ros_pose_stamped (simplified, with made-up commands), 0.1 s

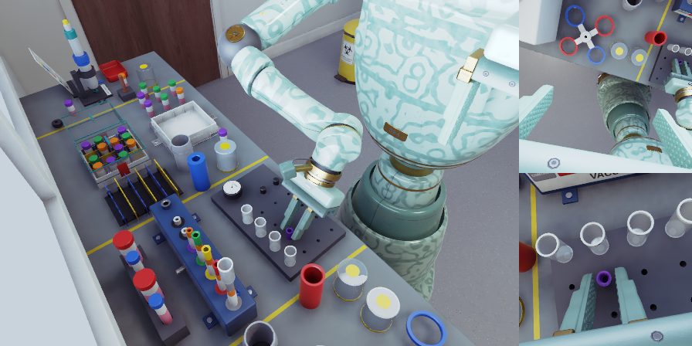R 470 1 46, 54 0 -84, 0 -100 0, 22. L 444 258 410, 0 0 -100, 0 -100 0, 110. Base. Camera 768 296 657, -41 -55 -73, -77 64 -4
right_pose: {position: {x: 0.4697, y: 0.0011, z: 0.0459}, orientation: {x: -0.959, y: 0.002, z: -0.283, w: 0.001}}
right_gripper: {position: 0.0223}
left_pose: {position: {x: 0.4444, y: 0.2577, z: 0.4104}, orientation: {x: 1.000, y: 0.000, z: 0.000, w: 0.000}}
left_gripper: {position: 0.1100}
base: {forward: 0.0000, left: 0.0000, turn_left: 0.000}

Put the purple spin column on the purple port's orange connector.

right_pose: {position: {x: 0.4703, y: 0.0002, z: 0.0464}, orientation: {x: -0.959, y: 0.003, z: -0.283, w: 0.001}}
right_gripper: {position: 0.0103}
left_pose: {position: {x: 0.4447, y: 0.2576, z: 0.4102}, orientation: {x: 1.000, y: 0.000, z: 0.000, w: 0.000}}
base: {forward: 0.0000, left: 0.0001, turn_left: 0.000}
